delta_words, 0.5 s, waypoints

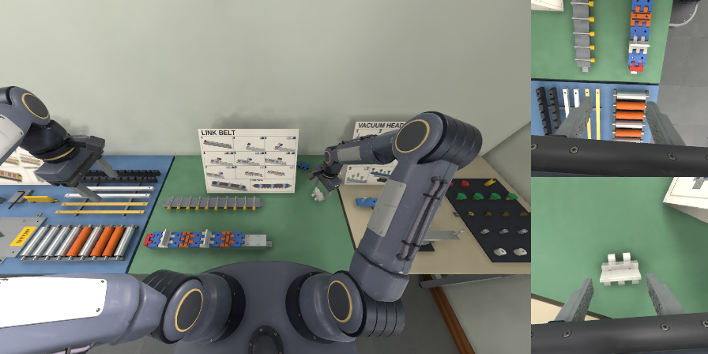R 251 679 439, 0 100 0, -45 0 89, 67. L -438 400 273, 0 100 0, -4 0 -100, 67. Base. Head 0 53. Camera 740, 0 80 60, 100 0 0

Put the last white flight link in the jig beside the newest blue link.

R left 2 down 44 away 1 tipaway 0 L right 0 B500500500 E501499
